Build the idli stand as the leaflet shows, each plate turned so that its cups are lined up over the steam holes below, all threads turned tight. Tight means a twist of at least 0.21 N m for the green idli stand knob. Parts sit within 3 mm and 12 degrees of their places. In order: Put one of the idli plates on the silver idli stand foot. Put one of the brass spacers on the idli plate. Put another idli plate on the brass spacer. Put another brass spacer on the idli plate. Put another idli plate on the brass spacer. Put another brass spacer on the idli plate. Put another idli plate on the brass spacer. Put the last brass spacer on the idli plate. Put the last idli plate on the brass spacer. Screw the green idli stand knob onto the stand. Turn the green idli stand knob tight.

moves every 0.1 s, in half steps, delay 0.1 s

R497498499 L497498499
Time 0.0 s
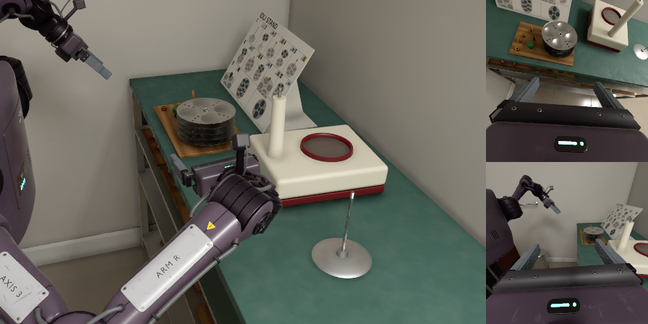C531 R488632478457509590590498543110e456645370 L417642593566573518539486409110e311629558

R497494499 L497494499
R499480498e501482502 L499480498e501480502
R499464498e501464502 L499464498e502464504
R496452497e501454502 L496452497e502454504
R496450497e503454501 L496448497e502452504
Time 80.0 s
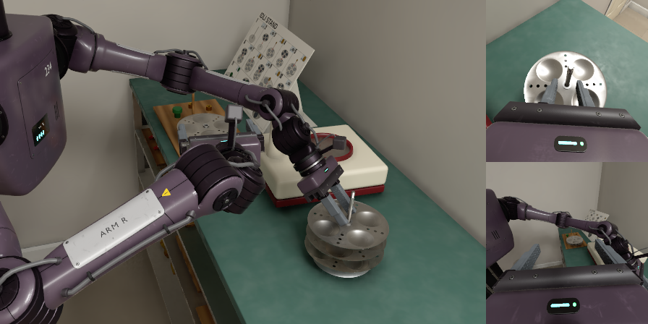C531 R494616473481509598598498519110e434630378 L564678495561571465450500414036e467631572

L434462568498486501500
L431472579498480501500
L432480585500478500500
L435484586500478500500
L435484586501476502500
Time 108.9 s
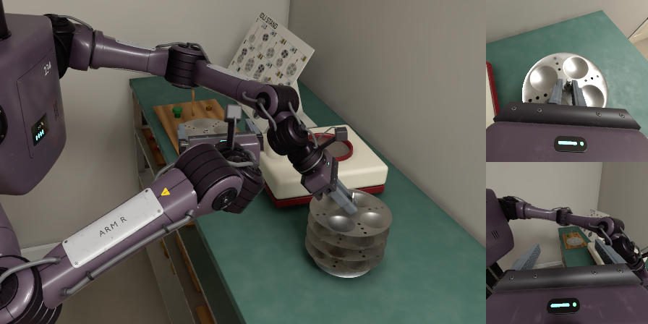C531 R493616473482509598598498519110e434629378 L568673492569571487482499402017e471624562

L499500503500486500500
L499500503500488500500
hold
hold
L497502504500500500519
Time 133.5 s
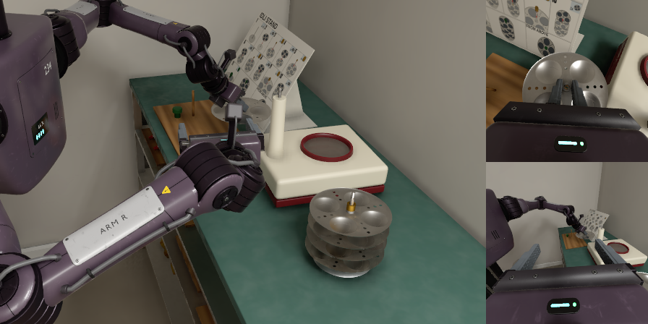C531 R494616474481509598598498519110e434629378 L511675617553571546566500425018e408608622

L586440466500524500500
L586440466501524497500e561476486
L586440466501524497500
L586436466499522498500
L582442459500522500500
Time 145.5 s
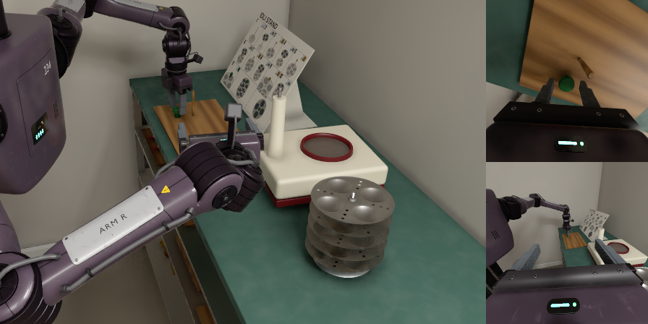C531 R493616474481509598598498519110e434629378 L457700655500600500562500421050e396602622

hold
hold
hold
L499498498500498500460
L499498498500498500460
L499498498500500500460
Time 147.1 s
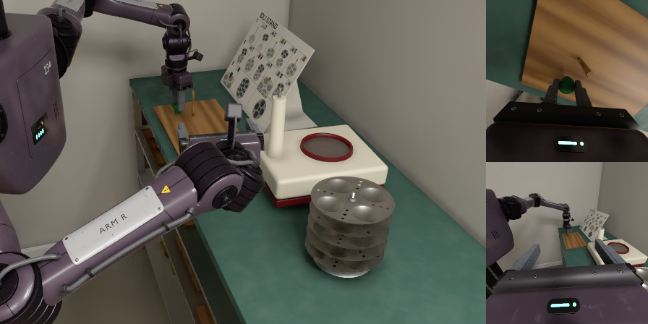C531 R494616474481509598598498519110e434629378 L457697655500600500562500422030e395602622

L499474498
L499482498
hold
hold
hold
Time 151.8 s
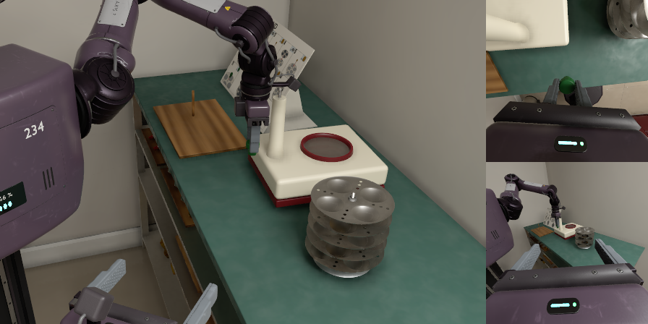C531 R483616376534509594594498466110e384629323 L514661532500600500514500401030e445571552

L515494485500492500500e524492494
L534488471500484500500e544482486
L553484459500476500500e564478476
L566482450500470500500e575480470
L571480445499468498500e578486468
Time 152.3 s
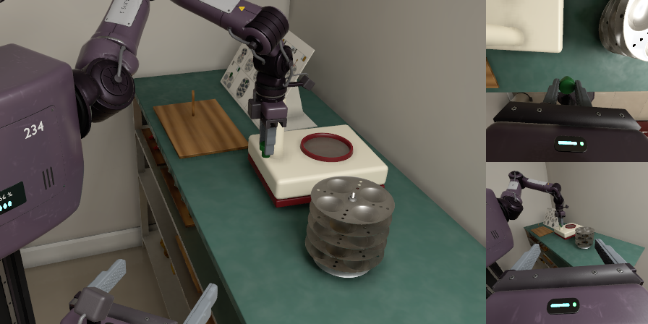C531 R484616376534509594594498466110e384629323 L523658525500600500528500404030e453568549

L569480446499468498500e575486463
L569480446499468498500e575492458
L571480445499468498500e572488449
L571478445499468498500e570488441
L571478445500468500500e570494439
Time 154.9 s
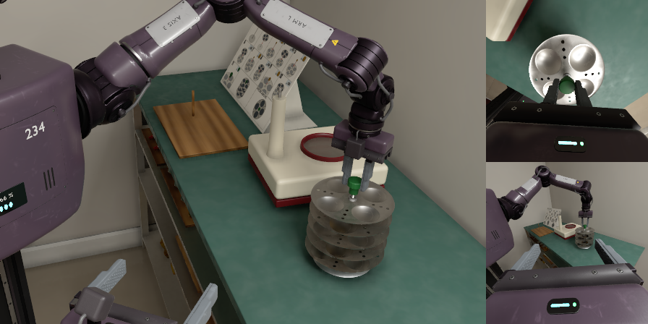C531 R484616376534509594594498466110e384629323 L566659492500600500582500442030e496567517

L498510501
hold
L496502500
hold
hold
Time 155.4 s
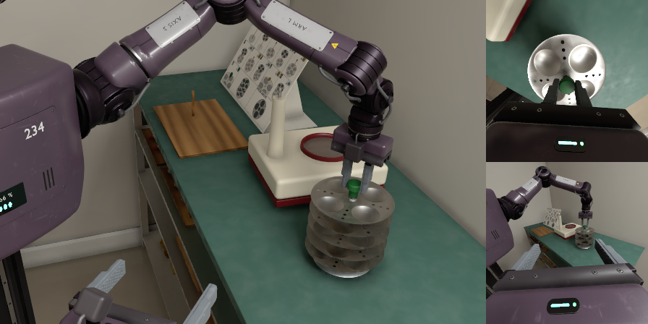C531 R483616375534509594594498466110e384629323 L566661492500600500582500442030e497568517

L496502500500542500500
L496502500500586500500
L496502500500602500500
L496502500500602500500
L496502500500602500500
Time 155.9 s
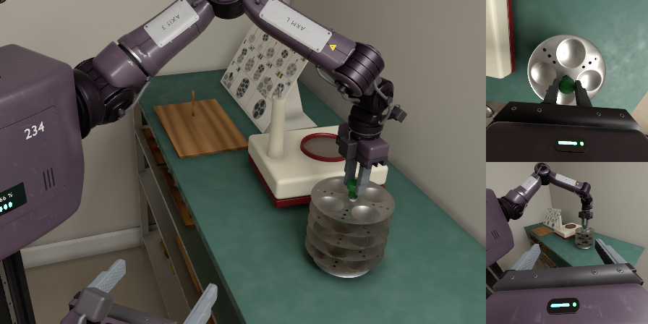C531 R483616375534509594594498466110e384629323 L566661492500600500533500406030e496565514

L496502500500602500500e501490484
L496502500500604500500e503500494
L496502500500604500500e503502494
L496502500500602500500e503502494
L496502500500602500500e504502495
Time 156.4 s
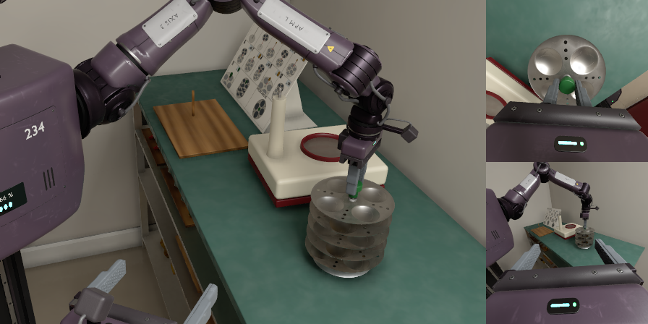C531 R483616375534509594594498466110e384629323 L566661492500600500441500419030e495562511

L496504500500604500500e504504495
L496504500500604500500e505506497
L496504500500602500500e505504497
L496504500500602500500e506502495
L496504500500602500500
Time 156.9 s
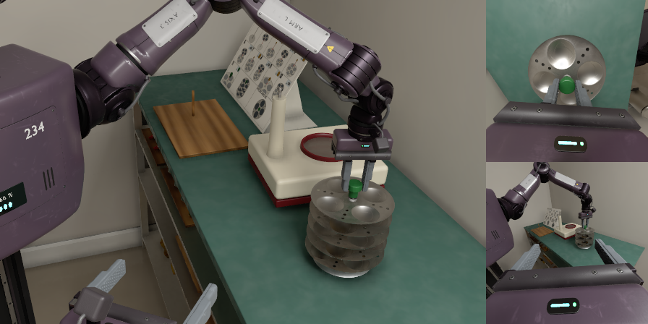C531 R483616375534509594594498466110e384629323 L566661492500600500400500504030e495562511

L496504500500602500500
L496504500500602500500
L496504500500596500500
L496504500500560500500
L496504500500522500500
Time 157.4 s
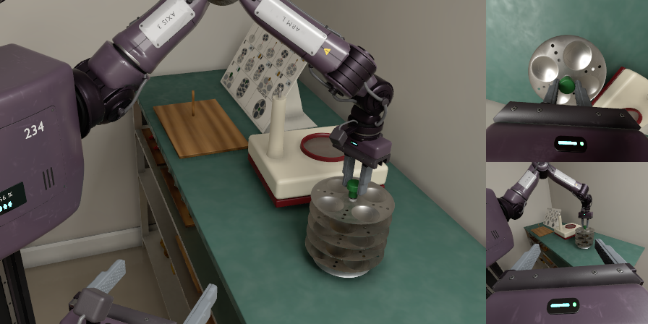C531 R483616375534509594594498466110e384629323 L566661492500600500443500582030e493557505

hold
hold
L496504500500500500512
hold
hold
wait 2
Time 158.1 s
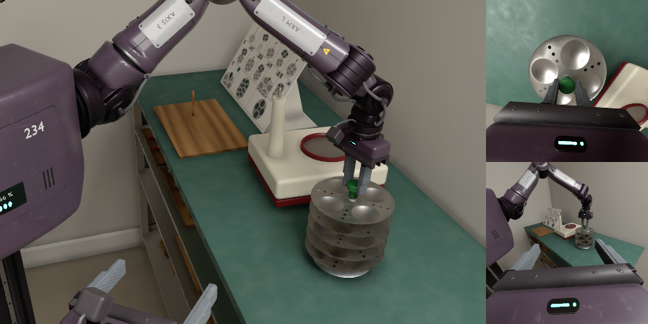C531 R483616375534509594594498466110e384629323 L566661492500600500445500583032e493557505

hold
L498496501500492500500
L498496501500456500500e508516511
L496496500500418500500
L498498501500400500500
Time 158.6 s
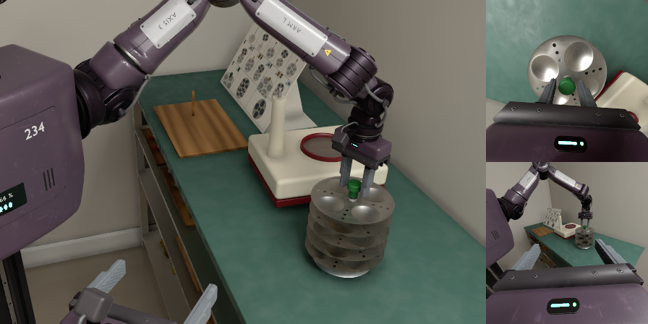C531 R483616375534509594594498466110e384629323 L566662492500600500427500568042e494558506

L498498501500396500500
L496498500500396500500
L497498499500396500500
L497498499500398500500
L497498499500398500500
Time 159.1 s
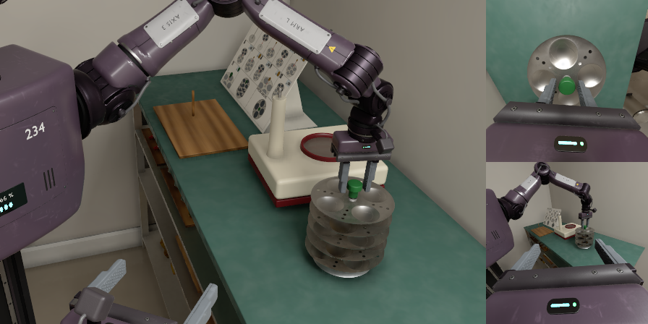C531 R484616375534509594594498466110e384629323 L566662492500600500403500475042e496564513

L497498499500398500500e511528517
L496498502500396500500
L496498502500396500500
L497498499500398500500
L497498499502398499500
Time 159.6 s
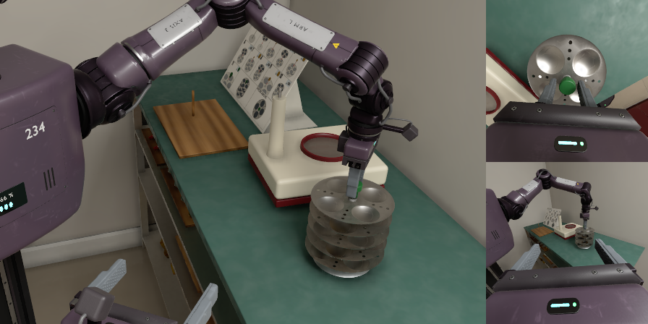C531 R484616376534509594594498466110e384629323 L566662493500600499469499405042e497571519

L496498500500398500500e508510498
L496498500500396500500
L496498500500396500500e505500493
L497498499500398500500e502492487
L497496499500398500500
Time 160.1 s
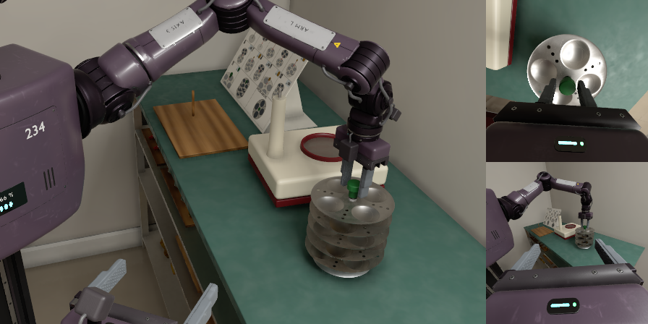C531 R484616376534509594594498466110e384629323 L566662493500600500563500422042e498573521

L496498500500396500500e506504495
L496498500500396500500
L497496499500398500500e503496489
L498498501500398500500
L497498499500396500500e504498491
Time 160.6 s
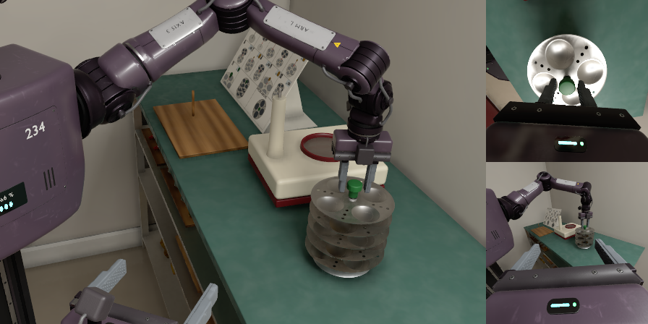C531 R484616376534509594594498466110e384629323 L566662493500600500599500510042e498574521

L496500500500396500500
L496496500500396500500e504498491
L496498502500396500500e503494489
L497496499500398500500
L496498500500404500500e504498491
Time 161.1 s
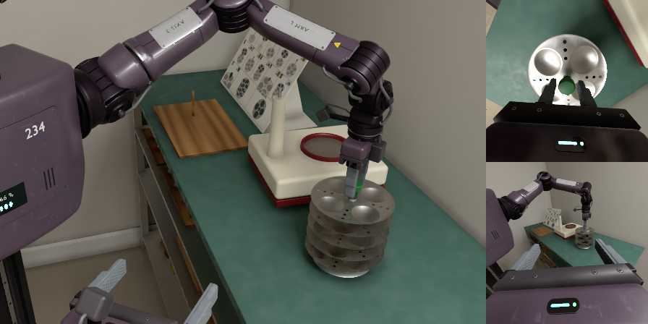C531 R484616376534509594594498466110e384629323 L566662492500600500545500589042e498573520

L496498502500440500500
L497496499
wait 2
L496498500500500500460
L496498500500500500460
L496498500500500500460
hold
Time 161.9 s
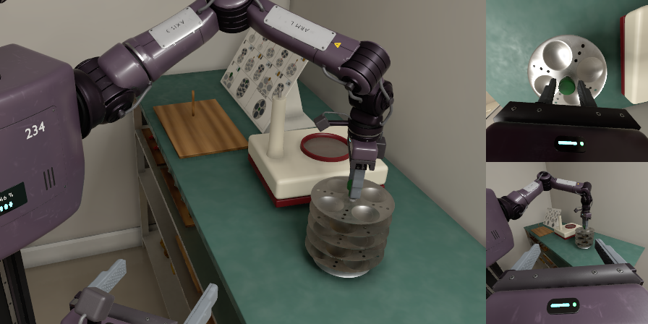C531 R484616376534509594594498466110e384629323 L566662493500600500510500599042e498573520

hold
L497498499500500500465
hold
hold
L497498499499508498500
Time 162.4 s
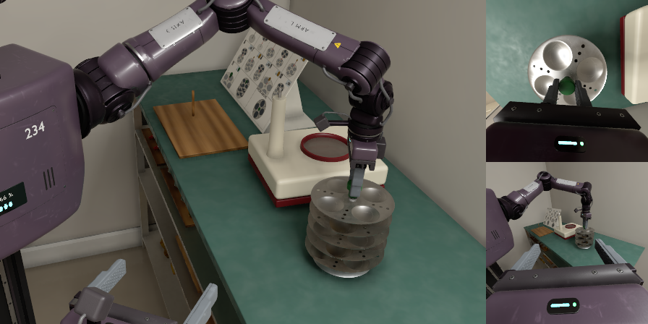C531 R484616376534509594594498466110e384629323 L566662492500600500510500600030e498573520

L497498499499544498500
L498498501500584500500
L497498499500600500500
L497498499500602500500e496474475
L497498499500604500500
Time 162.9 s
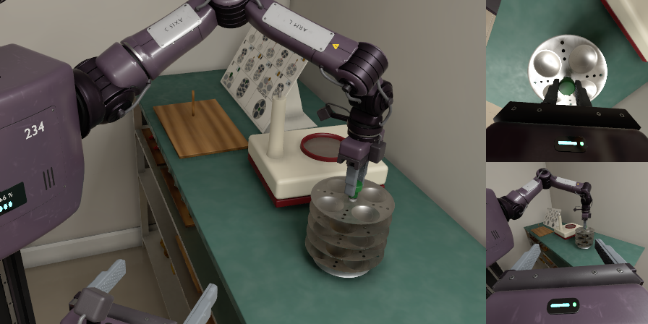C531 R483616375534509594594498466110e384629323 L566662493500600500567500574030e497570518

L497498499500604500500
L497498499500602500500
L497498499500602500500
L497498499500602500500
L497498499500604500500e502494486
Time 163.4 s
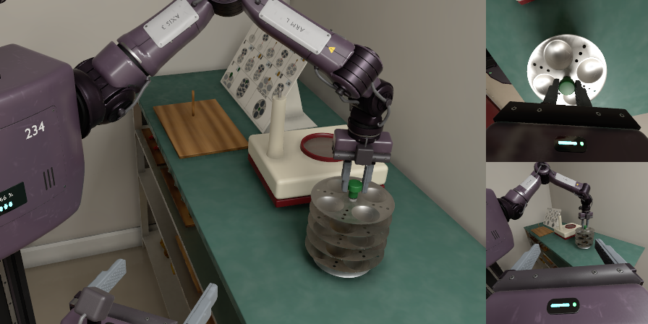C531 R484616376534509594594498466110e384629323 L566662493500600500599500484030e496563513

L497498499500604500500e503500494
L497498499500604500500e504502495
L497498499500602500500e504504498
L496498500500602500500e504504498
L496498500500604500500e503502494
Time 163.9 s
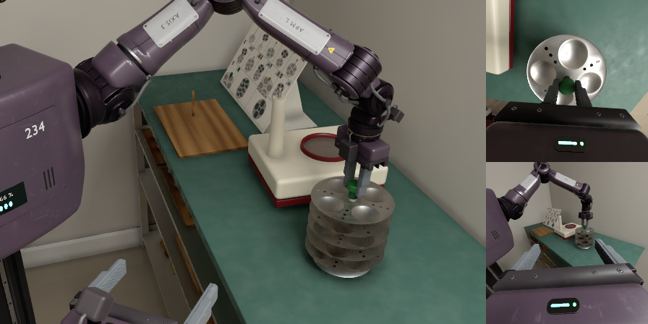C531 R484616376534509594594498466110e384629323 L566662492500600500540500408030e495562511

L496498500500602500500e503500492
L496498500500602500500e503502494
L496498500500604500500e505504497
L496498500500604500500e505504497
L496498500500602500500e505502493
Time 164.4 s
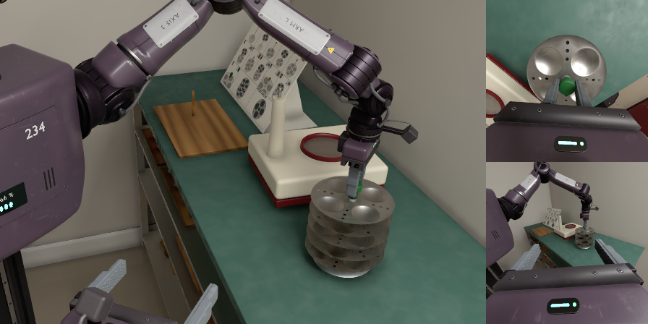C531 R484616375534509594594498466110e384629323 L566662492500600500445500417030e495562512

L496498500500602500500e504500491
L496498500500604500500e505502493
L496498500500604500500e503502494
L496498500500604500500e502498487
L496498500500602500500
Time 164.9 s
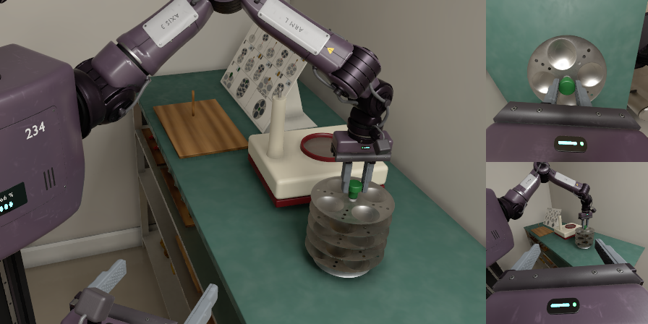C531 R484616375534509594594498466110e384629323 L566662492500600500400500501030e495562511

L496498500500602500500
L496498500500604500500
L496498502500596500500
L496498502500558500500
L496498502500520500500
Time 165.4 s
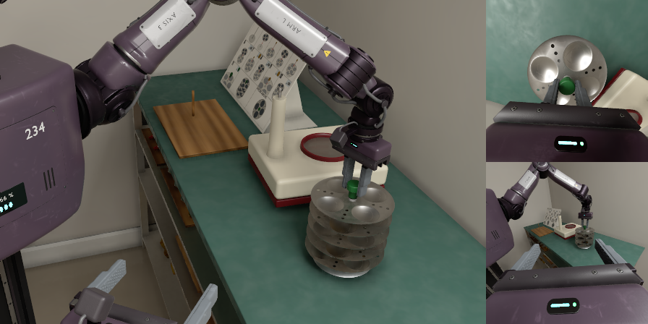C531 R484616375534509594594498466110e384629323 L566662492500600500440500580030e493557505

hold
hold
L497498499500498500512
hold
hold
hold
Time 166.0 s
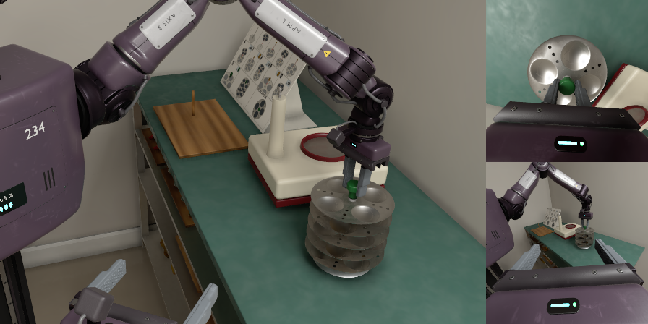C531 R484616376534509594594498466110e384629323 L566662492500600500443500582030e493557504

hold
hold
hold
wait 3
L496498502500494500500
L496498502500456500500
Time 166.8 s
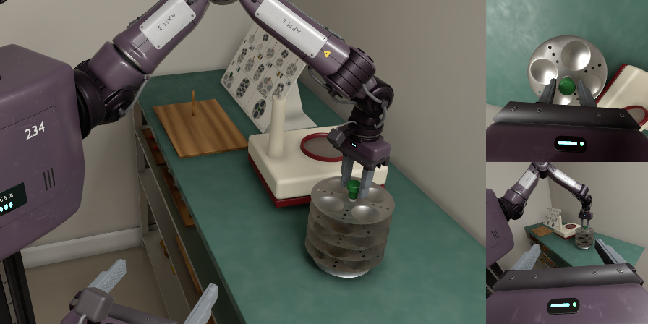C531 R484616375534509594594498466110e384629323 L566662492500600500443500582042e493557504

L497498499501416497500e510520524
L498498501502400499500
L498496501500398500500
L497498499500396500500
L497498499500396500500
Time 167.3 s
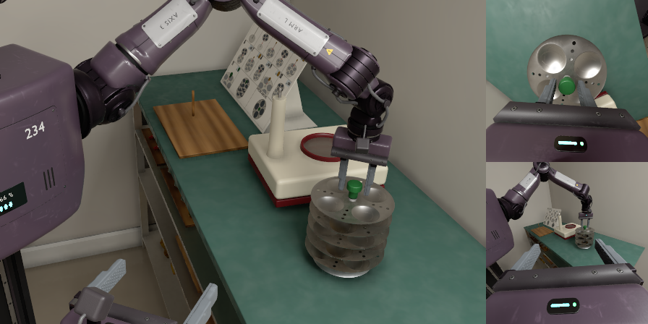C531 R484616376534509594594498466110e384629323 L566662492500600500401500513042e495562511

L496498500500398500500
L496498502500398500500
L496498502500396500500
L497498499500396500500
L497498499500398500500
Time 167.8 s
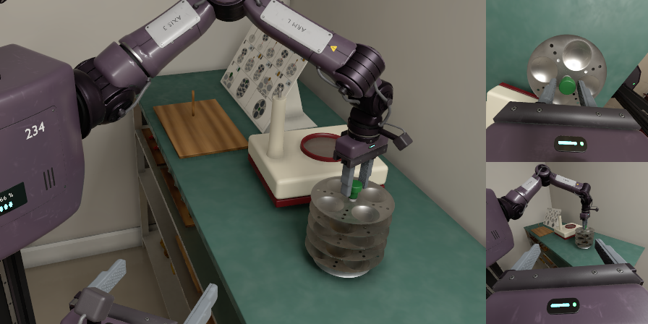C531 R484616375534509594594498466110e384629323 L566662493500600500428500430042e496567516

L496498500500398500500e511528512
L496498500502398499500
L496498500502398499500
L497496499500396500500e507508496
L497498499500396500500
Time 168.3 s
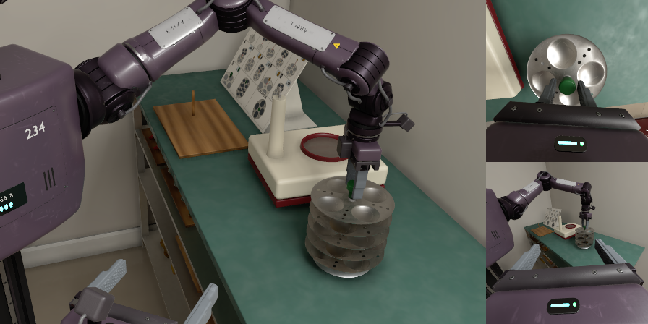C531 R484616376534509594594498466110e384629323 L566662493500600500519500402042e498573521

L497498499500396500500e505500493
L497498499500398500500e502494490
L497496499500398500500e503498492
L496498500500396500500e503498492
L496498502500396500500
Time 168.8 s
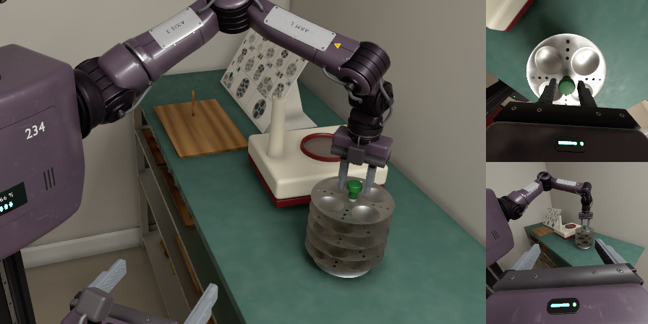C531 R484616375534509594594498466110e384629323 L566662492500600500596500473042e498573520

L496498502500398500500e505500493
L496498502500398500500
L497496499500396500500e504498491
L496498500500396500500e503494489
L496496497500396500500e504498491
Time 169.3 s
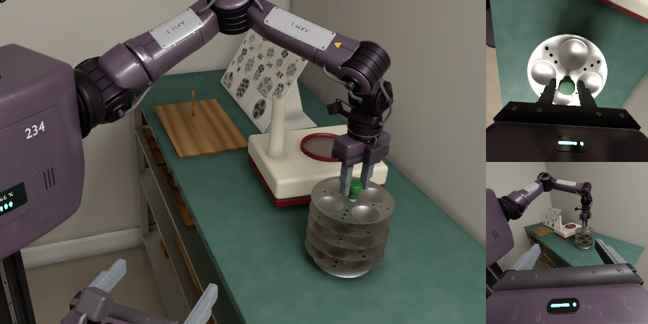C531 R484616376534509594594498466110e384629323 L566662493500600500581500559042e498574521

L496498500500396500500e504498491
L496500502500404500500
L497498499500442500500
L496498500500480500500
L497496499
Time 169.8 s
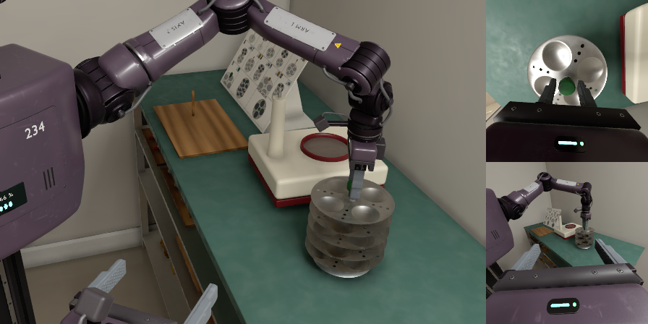C531 R484616376534509594594498466110e384629323 L566662493500600500509500600042e498574521

hold
L497498499500500500460
L497498499500500500460
L497498499500502500460
hold
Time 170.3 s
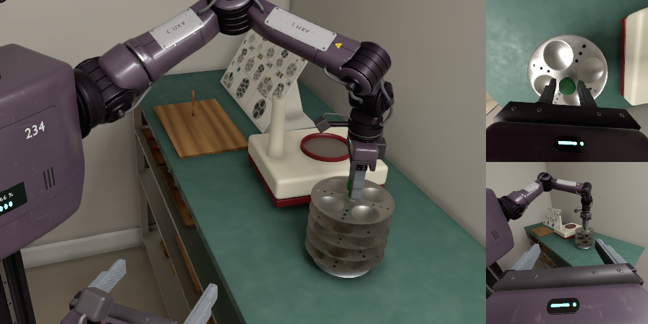C531 R484616375534509594594498466110e384629323 L566662492500600500508500600042e499574521

L497498499499500498460
L497496499
L497496499500500500500
hold
L497496499500506500500
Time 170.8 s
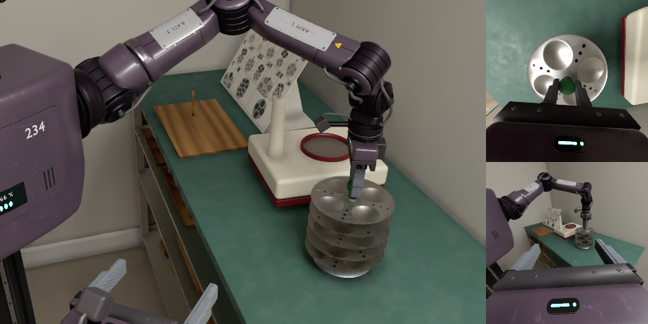C531 R484616376534509594594498466110e384629323 L566662492500600500508500600030e499574521

L497496499500544500500
L497498499499584498500
L497498499499600498500
L497498499500602500500
L497498499500602500500
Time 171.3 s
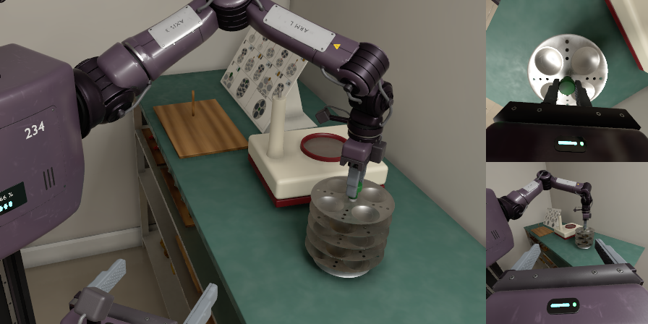C531 R483616376534509594594498466110e384629323 L566662492500600500558500582030e498571519

L497498499500604500500e495474473
L497498499500604500500
L498498501500602500500
L498498501500602500500
L498498501500602500500
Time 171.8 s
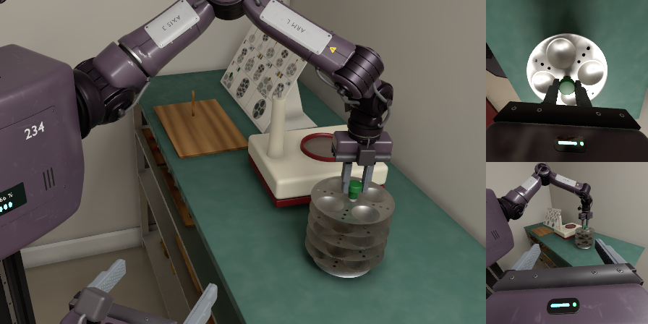C531 R483616375534509594594498466110e384629323 L566662492500600500600500496030e496565514

L498498501500604500500e502492486
L498498501501604497500e503500494
L498498501499602498500e503502496
L498498501499602498500e504506500
L500498500499602498500e506506499
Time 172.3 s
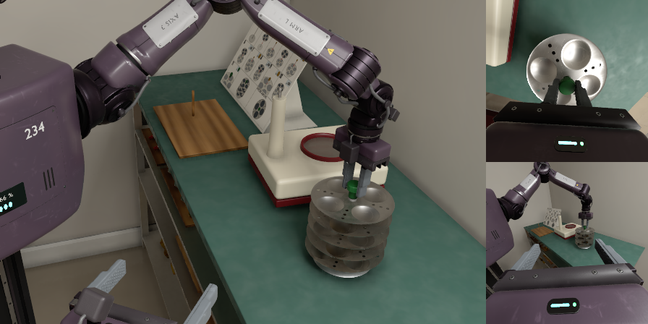C531 R483616375534509594594498466110e384629323 L566662492500600500551500414030e495562511

L500498500499604498500e504502495
L499498498499604498500e503500494
L497498499499602498500e503502496
L497498499499602498500e504506500
L497498499500604500500e506506499
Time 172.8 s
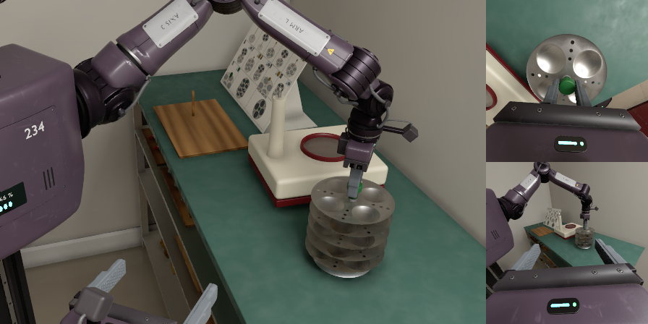C531 R484616376534509594594498466110e384629323 L566662492500600500456500410030e495562511

L497498499500604500500e504502495
L497498499500604500500e503500492
L497498499500602500500e503502494
L497498499500602500500e505504497
L497498499500604500500
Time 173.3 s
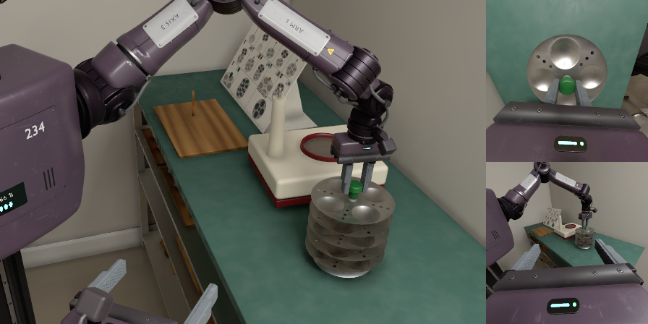C531 R484616376534509594594498466110e384629323 L566662493500600500400500498030e495562511

L497498499500604500500
L497498499500602500500e499488473
L497498499500596500500
L497498499500558500500
L497498499500520500500
